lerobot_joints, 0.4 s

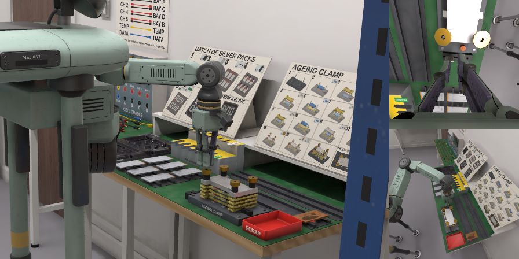R joints -68 109 75 120 66 92 34, 615 22 912, 0 0 -100, -100 -2 0, 13. Torso joints 584. Base. Camera -547 -1298 1424, 63 74 -23, 77 -64 4
{"j1.pos": -67.9, "j2.pos": 109.4, "j3.pos": 75.5, "j4.pos": 120.2, "j5.pos": 65.9, "j6.pos": 92.0, "j7.pos": 33.6, "grip.pos": 11, "t1.pos": 584.0, "forward.pos": 0.0, "left.pos": 0.0, "turn_left.pos": 0.0}

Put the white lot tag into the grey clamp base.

{"j1.pos": -67.3, "j2.pos": 109.7, "j3.pos": 77.4, "j4.pos": 116.9, "j5.pos": 66.9, "j6.pos": 91.7, "j7.pos": -17.0, "grip.pos": 11, "t1.pos": 584.0, "forward.pos": -0.2, "left.pos": 0.2, "turn_left.pos": 0.0}
